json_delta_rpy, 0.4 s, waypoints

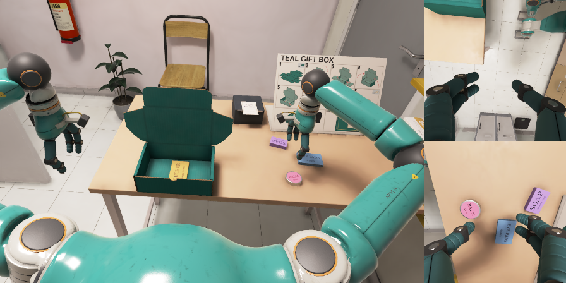R 550 -313 100, 6 -4 -100, 99 9 6, 68, tips 0 -43 146, 12 42 147, -12 42 146. L 355 321 181, -1 0 -100, -100 -4 1, 54, tips 0 36 146, 12 -35 147, -12 -35 147. Base. Camera -104 -53 667, 75 2 -66, 5 -100 4

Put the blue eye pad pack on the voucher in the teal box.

{"right": {"position": {"x": 37.0, "y": -79.7, "z": -19.7}, "rotation": {"roll": 2.2, "pitch": 2.2, "yaw": -8.7}, "thumb": {"thumb_x": 0.0, "thumb_y": -0.1, "thumb_z": 0.0}, "middle": {"middle_x": 0.0, "middle_y": -0.6, "middle_z": 0.0}}, "left": {"position": {"x": 0.0, "y": 0.1, "z": 0.1}, "thumb": {"thumb_x": 0.0, "thumb_y": 0.2, "thumb_z": -0.1}, "index": {"index_x": 0.0, "index_y": -0.3, "index_z": 0.0}, "middle": {"middle_x": 0.0, "middle_y": -0.2, "middle_z": 0.3}}}
